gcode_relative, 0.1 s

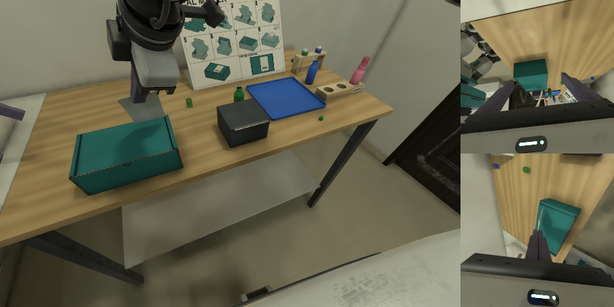R 520 53 193, 50 36 -79, -83 -7 -55, 0. L 543 323 143, 6 -70 -72, 100 8 0, 128. Base. Head -17 49. Camera 145 -23 401, 63 -19 -75, -29 -96 0

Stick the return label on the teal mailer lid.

T1 G91 G1 X-0.7 Y17.3 Z-3.8 A-0.2 B0.7 C0.1 S0.0
